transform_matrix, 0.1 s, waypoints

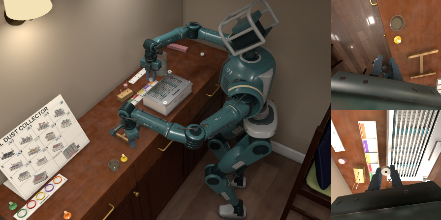R 549 -93 131, 2 12 -99, -97 24 1, 23. L 538 413 154, 0 0 -100, 58 -81 0, 20. Base. Camera 169 1394 1359, 15 -70 -70, -99 -17 -4
right matrix: -0.239 -0.971 0.020 0.549 -0.964 0.240 0.117 -0.093 -0.119 0.009 -0.993 0.131; gripper: 0.023
left matrix: 0.813 0.583 0.002 0.538 0.583 -0.813 0.004 0.413 0.004 -0.002 -1.000 0.154; gripper: 0.020
base: 0.000 0.000 0.000

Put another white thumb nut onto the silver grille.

right matrix: -0.283 -0.958 0.034 0.569 -0.951 0.285 0.119 -0.031 -0.123 0.002 -0.992 0.123; gripper: 0.000
left matrix: 0.822 0.570 0.005 0.538 0.570 -0.822 -0.003 0.413 0.002 0.005 -1.000 0.153
base: 0.000 0.000 -0.001
